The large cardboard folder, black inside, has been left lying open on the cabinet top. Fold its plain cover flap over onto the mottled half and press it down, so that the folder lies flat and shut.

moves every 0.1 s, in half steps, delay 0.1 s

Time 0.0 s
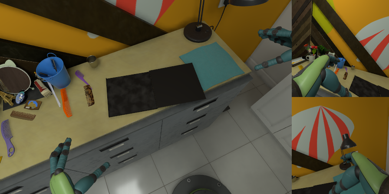C562 R585599345427557539523467592096t515488623i521606624m504606625r487607622l472604602e675641312 L455609270517556581581539456096t515512623i521394624m504394625r487393622l472396602e484664176

hold
Lm500502500
Li498500500m500519499r500511501l500502501
Li496500500m500544485r500542494l502524507
Li495500500m502554462r502563467l506554496
Lm502539457r503549448l507560468
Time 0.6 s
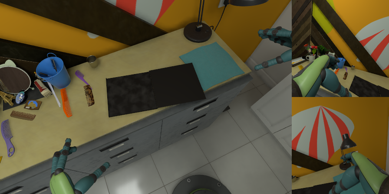C562 R585599345428557539523467592096t515488623i521606624m504606625r487607622l472604602e675641312 L455609270517556581581539456085t515512623i518395624m504429616r487425619l473412608e484664176

Li498500500m502516470l505537455
Lr501503481l501510466
Lm500501494l500500486
Li500501500m500500496r500500495l500499494
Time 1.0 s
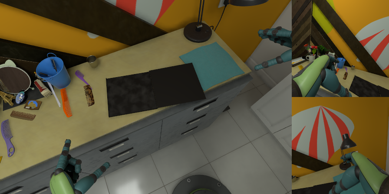C562 R585599345428557539523467592096t515488623i521606624m504606625r487607622l472604602e675641312 L455609270517556581581539456072t515512623i515395624m506456578r490460571l479462564e484664176

L510502509501502502500t500494501i500506501m500500497
L525508525500502506500t500489501i500511501
L545514544501504510500t500488501i500514501
L565518560500506513500t500487500i500514500
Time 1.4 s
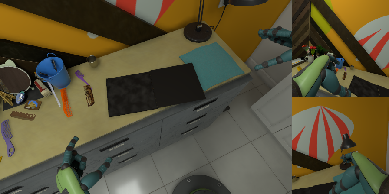C562 R585599345428557539523467592096t515488623i521606624m504606625r487607622l472604602e675641312 L459611273516557581580541455058t515504624i515404625m506456575r490460566l479461560e485665177

L576524569501506515500t500488500i500513500
L578524568501506516500t500487500i500513500
L580524566502508518500t500487500i500512500
L581524565502508518500t500489500i500511500
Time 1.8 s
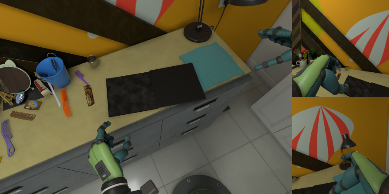C562 R585599345428557539523467592096t515488623i521606624m504606625r487607622l472604602e675641312 L474616288513558580572550452034t515488624i515422625m506456574r490460566l479461560e488669184

L583526564501508516500t500491500i500505500
L585526562501508516500t500497500
L586528559501508516500t501492499i501510498m500500499r500499499l500500499
L587530557500508519500t500499500i499502500m500501500r500499500l501500500
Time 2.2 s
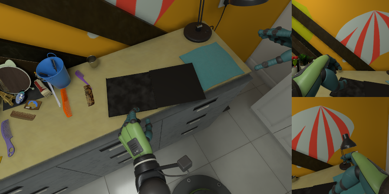C562 R585599345428557539523467592096t515488623i521606624m504606625r487607622l472604602e675641312 L492622302510559580562559448021t515479624i516429625m506456574r490460566l479461560e496674195

L587530557500508519500t500494499i500505499m500500499
L584532554502508518500t501482496i502515496m500500498r500500498l500499498
L585534551502510518500t500501500i500498500m500500501r500501500l500499500
L587536551502510518500r500500501l500500501e539510522
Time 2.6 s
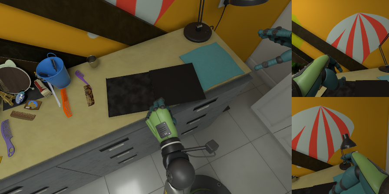C562 R585599345428557539523467592096t515488623i521606624m504606625r487607622l472604602e675641312 L511629315506560580550567445001t516466622i517442623m506457573r490460565l479461558e507678204

L587538551501508521500t499510502e516502522
L588540548501508521500i499496501e495494523
L587546544501510521500e497494522
L583550544501512523500e500494523
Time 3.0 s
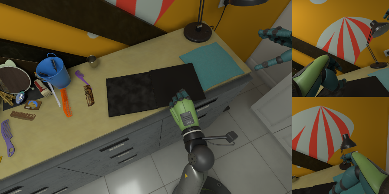C562 R585599345428557539523467592096t515488623i521606624m504606625r487607622l472604602e675641312 L530637326502560580535574443017t515476624i515431625m506457575r490460566l479461560e511679209

L582554542502512525500e502494525
L579560539502512525500e515500520
L574568536502512525500e527506512
L566574532500512525500
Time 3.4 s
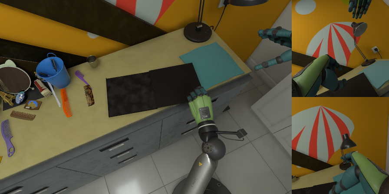C562 R585599345428557539523467592096t515488623i521606624m504606625r487607622l472604602e675641312 L547650335498559580516580442017t515476624i515431625m506457575r490460566l479461560e513678214

L551578527500508519500
L534572520501504508500
L519560512
L507546508
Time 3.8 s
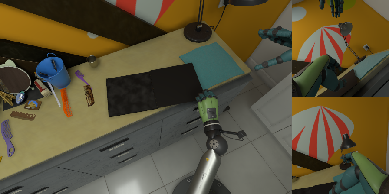C562 R585599345428557539523467592096t515488623i521606624m504606625r487607622l472604602e675641312 L557666340495559581504581441017t515476624i515431625m506457575r490460566l479461560e522681214

L502528506
L501518502
Le497500499
L500502500
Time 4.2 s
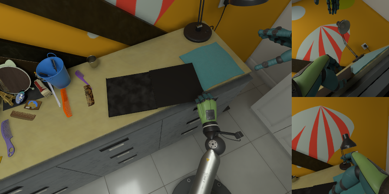C562 R585599345428557539523467592096t515488623i521606624m504606625r487607622l472604602e675641312 L558672341495559581504581441017t515476624i515431625m506457575r490460566l479461560e526682212

hold
hold
L500502500
L497512503
L496524506500498500500
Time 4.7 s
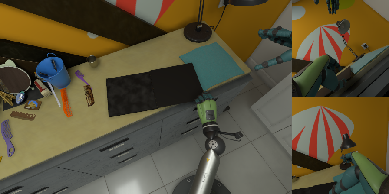C562 R585599345428557539523467592096t515488623i521606624m504606625r487607622l472604602e675641312 L557672341495559581504581441017t515476624i515431625m506457575r490460566l479461560e526682212

L496528508
L498526511
L497516516
L496506518
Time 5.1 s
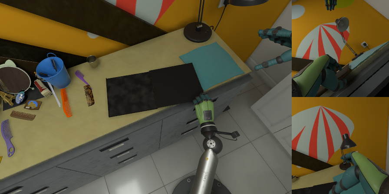C562 R585599345428557539523467592096t515488623i521606624m504606625r487607622l472604602e675641312 L557678343494559580504581441017t515476624i515431625m506457575r490460566l479461560e529683211

L496500518
L496496518
L496486514501498497500
L494474506502496495500e496496512
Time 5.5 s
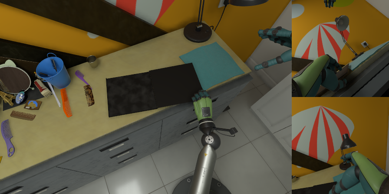C562 R585599345428557539523467592096t515488623i521606624m504606625r487607622l472604602e675641312 L556677347494559581505581441017t515476624i515431625m506457575r490460566l479461560e530682215

L494462500501494491500
L491452499501492489500
L489444499504490486500
L485442499503488484500
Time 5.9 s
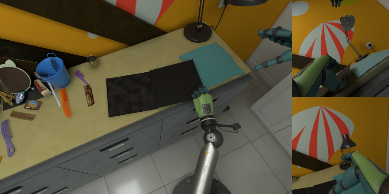C562 R585599345428557539523467592096t515488623i521606624m504606625r487607622l472604602e675641312 L554669347494558581513581443017t515476624i515431625m506457575r490460566l479461560e529681217

L489462498502492489500
Lt500499500
L500498500
hold
L500496500500498500500e493498504
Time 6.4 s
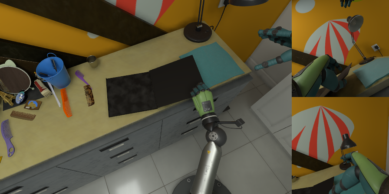C562 R585599345428557539523467592096t515488623i521606624m504606625r487607622l472604602e675641312 L552662347495557582521581445017t515476624i515431625m506457575r490460566l479461560e531681218

L494482496500494494500e488496508
L487464492502490487500t500498500e484494514
L476450491503484478500e480490522
L468442494504480473500e476486529
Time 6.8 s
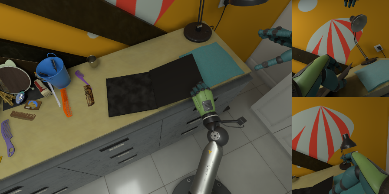C562 R585599345428557539523467592096t515488623i521606624m504606625r487607622l472604602e675641312 L551658346494557582527580447017t515476624i515431625m506457575r490460566l479461560e529680220

L462442494505478471500e475484532
L459444491505478471500e473482532
L454448490505478471500e468480530
L451452492505480471500e464478531
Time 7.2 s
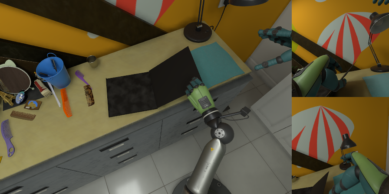C562 R585599345428557539523467592096t515488623i521606624m504606625r487607622l472604602e675641312 L543646345493555583551574456016t515475625i515431625m506457575r490460566l479461560e524677226

L446456491507480470500e459476529
L444460492507480472500e458474527
L442466490507478470500t500500499e456472526
L439470489507478470500e455470522
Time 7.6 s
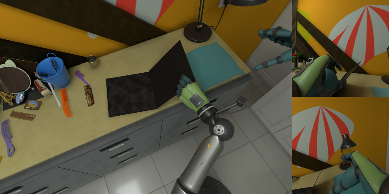C562 R585599345428557539523467592096t515488623i521606624m504606625r487607622l472604602e675641312 L532636343492552585572562469016t515475625i515431625m506457575r490460566l479461560e515672232

L437472488507480470500e451468519
L437476488505480471500e452468514
L433478485505480471500t500500501e451468512
L431482483504480469500e460474505
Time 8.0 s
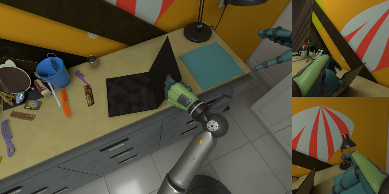C562 R585599345428557539523467592096t515488623i521606624m504606625r487607622l472604602e675641312 L518629340490549586588545484017t515476624i515431625m506457575r490460566l479461560e505665236

L428488482504482469500e468482498
L426494483504482469500e481492494
L420504483502480470500e490502489
L421512485502482470500e495506487
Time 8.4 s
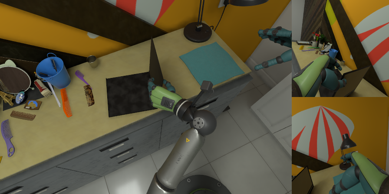C562 R585599345428557539523467592096t515488623i521606624m504606625r487607622l472604602e675641312 L502626336490548587597523499017t515476625i515431625m506457575r490460566l479461560e497661235

L419520485504482467500e497508484
L420528487504482467500e499510484
L420540489502482470500e500510483
L423546490502482470500e500512483
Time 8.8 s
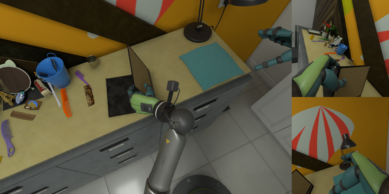C562 R585599345428557539523467592096t515488623i521606624m504606625r487607622l472604602e675641312 L485631333490548587599498512017t515476625i515430625m506457575r490460566l479461560e497663232

L427556489502482468500e503512484
L434564491500484468500
L438572492500484468500
L444580492500484468500
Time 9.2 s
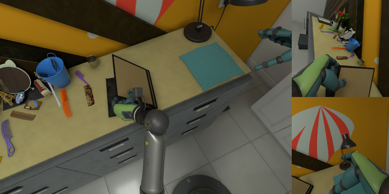C562 R585599345428557539523467592096t515488623i521606624m504606625r487607622l472604602e675641312 L469643331491550586594475525017t515476625i515430625m506457575r490460566l479461560e497666228

L455586492500484468500e513514487
L462592494500484468500e510512486
L473582496500488477500e501508485
L484570495499490484500e500506487
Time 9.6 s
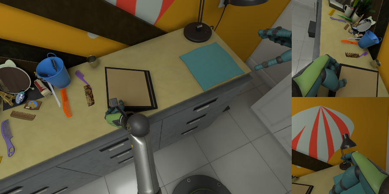C562 R585599345428557539523467592096t515488623i521606624m504606625r487607622l472604602e675641312 L459661329493551586581454535017t515476625i515430625m506457575r490460566l479461560e500669225

L490548497499494490500
L496536499497496492500
L497518499499498496500
hold
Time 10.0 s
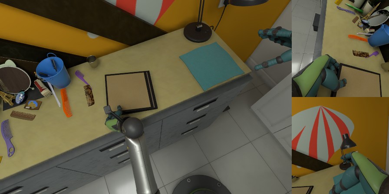C562 R585599345428557539523467592096t515488623i521606624m504606625r487607622l472604602e675641312 L456673328493553585575446539017t515475625i515430625m506457575r490460566l479461560e501670223

L500500500
hold
L500500500
L502500493
L502504487
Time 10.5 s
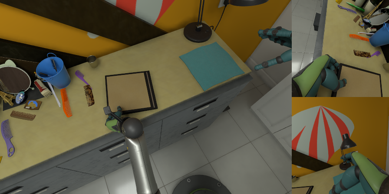C562 R585599345428557539523467592096t515488623i521606624m504606625r487607622l472604602e675641312 L456674328493553585574446539017t515475625i515430625m506457575r490460566l479461560e501670223

L501506485
L500506487
L501506491
L502506493
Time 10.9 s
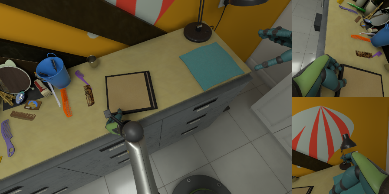C562 R585599345428557539523467592096t515488623i521606624m504606625r487607622l472604602e675641312 L456675325493553585575446539016t515475625i516432625m506457575r490460566l479461560e501672220

L502506493
L500508494
L501506496
L501506496i499498501
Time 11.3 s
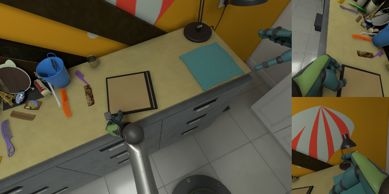C562 R585599345428557539523467592096t515488623i521606624m504606625r487607622l472604602e675641312 L456676324493553585575446539016t515475625i515432625m506457575r490460566l479461560e502672219

L502500493i499499500
L501496491498502501500
L501484496496504508500i500501500
L501474502494508515500
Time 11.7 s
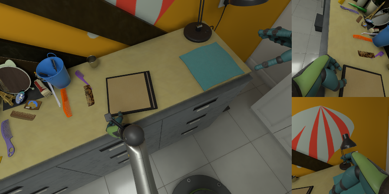C562 R585599345428557539523467592096t515488623i521606624m504606625r487607622l472604602e675641312 L457676322494553584575447539017t515476625i515430625m506457575r490460566l479461560e502673218

L502470512490512520500
L503476520489514523500e476482510
L501484527489516525500
L500494532489516525500
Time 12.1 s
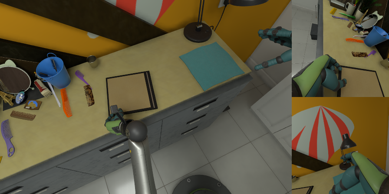C562 R585599345428557539523467592096t515488623i521606624m504606625r487607622l472604602e675641312 L457671325492558581586462535017t515476625i515431626m506457575r490460566l479461560e498670219

L502502535489516525500
L502510537488514525500
L502516535488514527500
L502520531489514525500
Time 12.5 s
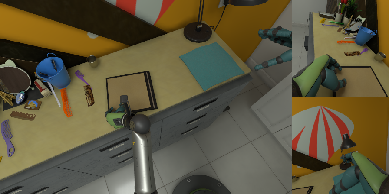C562 R585599345428557539523467592096t515488623i521606624m504606625r487607622l472604602e675641312 L457672333490564576595482527017t515476625i515431626m506457575r490460566l479461560e495667223

L500522523491514522500
L499520515493512517500
L500518506497506510500
L501516502
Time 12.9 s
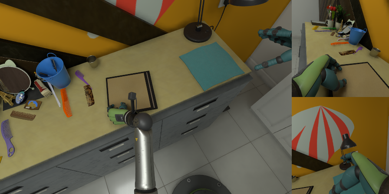C562 R585599345428557539523467592096t515488623i521606624m504606625r487607622l472604602e675641312 L457676337487567573598498519017t515476625i515431626m506457575r490460566l479461560e494666224

L503516501e497500497
L503518501
hold
L503518501
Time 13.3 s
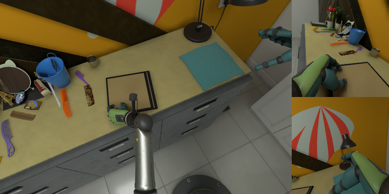C562 R586599345427557539523467592096t515488623i521606624m504606625r487607622l472604602e675641312 L457677337486566574598500519016t516476625i516431626m506457575r490460566l479461560e494666224

Lt498501499i499499499
hold
L503514501t497503500i498497500
L502498499t497509500i498491500
L501474497497502499500t497517500i498483500
L501442489499506504500t497523499i498476499
